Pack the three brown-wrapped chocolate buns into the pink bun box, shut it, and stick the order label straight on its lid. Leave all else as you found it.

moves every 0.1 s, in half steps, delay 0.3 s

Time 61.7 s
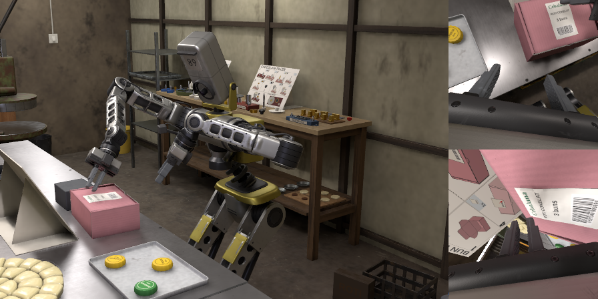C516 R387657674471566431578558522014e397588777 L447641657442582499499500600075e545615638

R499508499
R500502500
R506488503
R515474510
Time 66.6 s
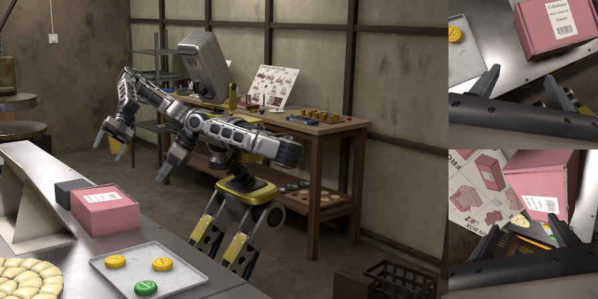C516 R394636709471566430578558522080e399582816 L447641657442582499499500600075e545615638

hold
hold
hold
hold
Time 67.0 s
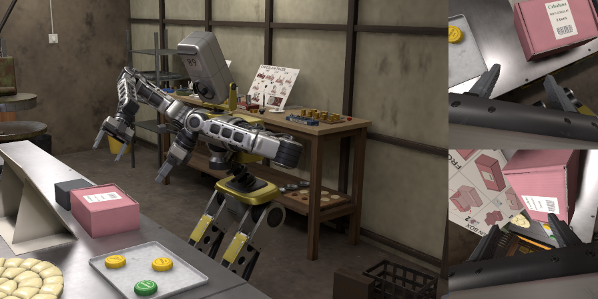C516 R394636709470566431578558522080e399582816 L447641657442582499499500600075e545615638

hold
hold
hold
hold
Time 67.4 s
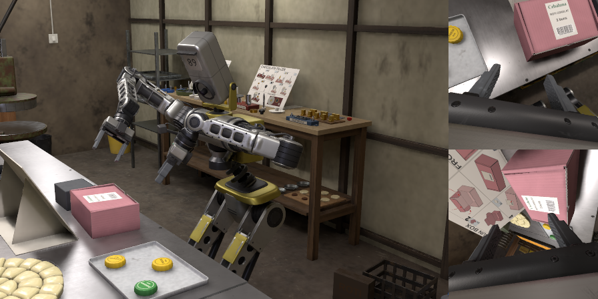C516 R394636709470566431578558522080e399582816 L447641657442582499499500600075e545615638

done
